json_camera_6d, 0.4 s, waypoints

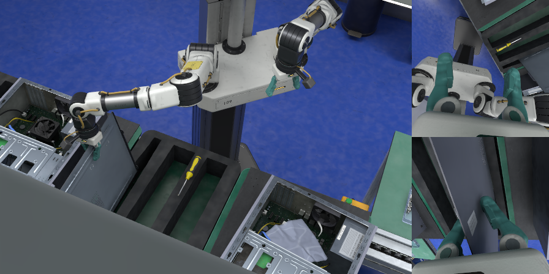R -358 59 1716, 6 79 61, -90 -22 38, 1. L 223 -141 1553, -3 60 80, -93 27 -24, 72. Camera 2534, 3 -60 -80
{"right": {"position": [-0.358, 0.059, 1.716], "rotation": [-0.432, 0.572, -0.697, -0.899, -0.218, 0.379], "gripper": 0.001}, "left": {"position": [0.223, -0.141, 1.553], "rotation": [0.359, 0.752, -0.553, -0.933, 0.269, -0.241], "gripper": 0.072}}

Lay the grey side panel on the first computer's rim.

{"right": {"position": [-0.311, 0.017, 1.615], "rotation": [-0.302, 0.555, -0.775, -0.949, -0.256, 0.187], "gripper": 0.000}, "left": {"position": [0.223, -0.141, 1.553], "rotation": [0.360, 0.751, -0.554, -0.932, 0.268, -0.243], "gripper": 0.072}}
